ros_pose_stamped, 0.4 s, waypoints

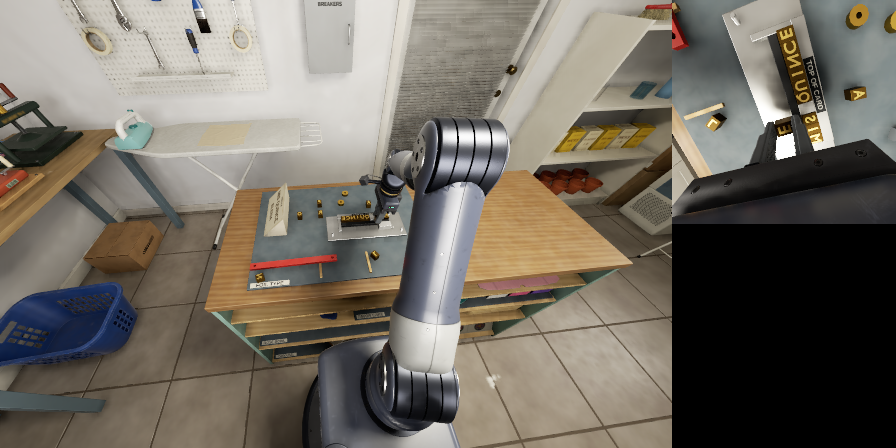R 541 -62 77, 3 15 -99, 100 -4 3, 23. Base. Head -6 49. Camera 19 145 655, 66 -7 -75, -11 -99 0
pose: {position: {x: 0.5413, y: -0.0619, z: 0.0774}, orientation: {x: -0.717, y: -0.693, z: -0.064, w: 0.042}}
gripper: {position: 0.0233}
base: {forward: 0.0000, left: 0.0000, turn_left: 0.000}
head: {pan: -0.111, tilt: 0.849}

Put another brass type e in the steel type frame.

pose: {position: {x: 0.5389, y: -0.0610, z: 0.0710}, orientation: {x: -0.714, y: -0.696, z: -0.064, w: 0.044}}
gripper: {position: 0.0110}
base: {forward: -0.0001, left: 0.0003, turn_left: 0.000}
